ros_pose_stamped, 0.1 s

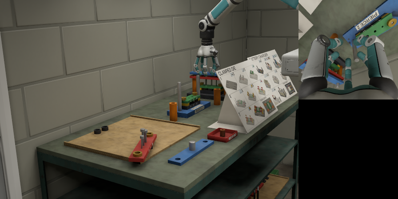R 688 -220 194, 1 -1 -100, 100 0 1, 52, tips 0 -34 147, 32 -11 147, 20 28 147, -20 28 147, -33 -11 147. Base. Camera -247 1588 544, 58 -78 -23, -81 -58 -4
pose: {position: {x: 0.6882, y: -0.2198, z: 0.1945}, orientation: {x: 0.708, y: 0.707, z: 0.001, w: 0.005}}
gripper: {position: 0.0522}
thumb: {thumb_x: 0.0000, thumb_y: -0.0340, thumb_z: 0.1467}
index: {index_x: 0.0325, index_y: -0.0108, index_z: 0.1466}
middle: {middle_x: 0.0204, middle_y: 0.0277, middle_z: 0.1472}
ring: {ring_x: -0.0197, ring_y: 0.0276, ring_z: 0.1465}
little: {little_x: -0.0326, little_y: -0.0108, little_z: 0.1470}
base: {forward: 0.0000, left: 0.0000, turn_left: 0.000}

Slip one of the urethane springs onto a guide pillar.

pose: {position: {x: 0.6765, y: -0.2669, z: 0.1799}, orientation: {x: 0.708, y: 0.706, z: 0.000, w: 0.005}}
gripper: {position: 0.0524}
thumb: {thumb_x: 0.0000, thumb_y: -0.0338, thumb_z: 0.1467}
index: {index_x: 0.0326, index_y: -0.0108, index_z: 0.1465}
middle: {middle_x: 0.0200, middle_y: 0.0272, middle_z: 0.1471}
ring: {ring_x: -0.0194, ring_y: 0.0272, ring_z: 0.1465}
little: {little_x: -0.0327, little_y: -0.0108, little_z: 0.1470}
